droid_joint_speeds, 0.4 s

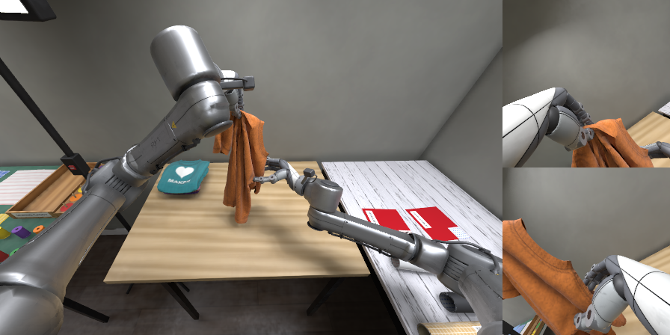R joints 32 49 -54 116 -9 -21 146, 614 -40 255, 14 97 -21, 99 -14 0, 52, tips 13 17 134, 25 85 135, 7 85 135, -11 86 131. L joints 67 26 -34 128 28 -112 66, 611 20 473, 36 -18 -92, -92 10 -38, 0, tips 18 -45 133, 24 -60 136, 6 -58 135, -11 -53 132. Torso joints 748. Base. Camera 141 -4 676, 76 -2 -65, -3 -100 0

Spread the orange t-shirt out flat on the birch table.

[0.00, 0.00, 0.00, 0.00, 0.00, 0.00, 0.00, 0.56, -0.001, 0.013, 0.000, 0.000, -0.006, 0.000, 0.000, -0.006, 0.000, 0.000, -0.015, 0.000, 0.00, 0.00, 0.00, 0.00, 0.00, 0.00, 0.00, 1.00, 0.000, 0.000, 0.000, 0.000, 0.000, 0.000, 0.000, 0.000, 0.000, 0.000, 0.000, 0.000, 0.000, 0.000, 0.000, 0.000]
